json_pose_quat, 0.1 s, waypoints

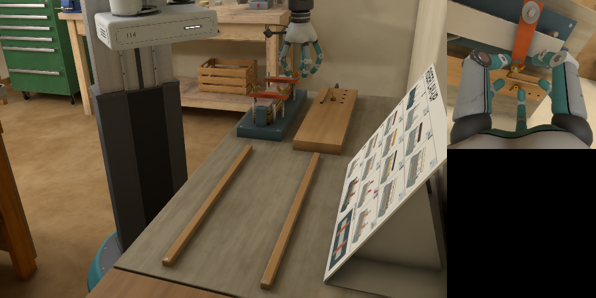R 249 451 98, 0 0 -100, -11 99 0, 70, tips 0 -43 146, 40 -13 146, 25 35 146, -25 35 146, -41 -13 146. Camera 1382 -328 491, -82 37 -44, 43 90 -5
{"arm": {"position": [0.249, 0.451, 0.098], "rotation": [0.002, -0.057, 0.998, -0.001], "gripper": 0.070, "thumb": [0.000, -0.043, 0.146], "index": [0.040, -0.013, 0.146], "middle": [0.025, 0.035, 0.146], "ring": [-0.025, 0.035, 0.146], "little": [-0.041, -0.013, 0.146]}}

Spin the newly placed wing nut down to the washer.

{"arm": {"position": [0.226, 0.468, 0.098], "rotation": [0.001, -0.050, 0.999, 0.001], "ring": [-0.025, 0.035, 0.147]}}
